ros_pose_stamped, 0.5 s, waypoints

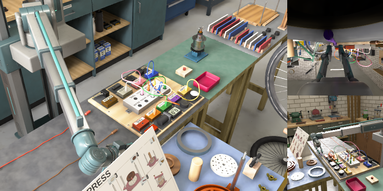R 830 -132 26, -1 88 -47, -100 -1 0, 20. Camera 1369 -743 960, -49 60 -63, 75 66 5
pose: {position: {x: 0.8297, y: -0.1324, z: 0.0262}, orientation: {x: -0.609, y: 0.604, z: 0.367, w: 0.361}}
gripper: {position: 0.0200}

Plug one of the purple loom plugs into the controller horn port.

pose: {position: {x: 0.8299, y: -0.1296, z: 0.0182}, orientation: {x: -0.613, y: 0.604, z: 0.363, w: 0.358}}
gripper: {position: 0.0193}
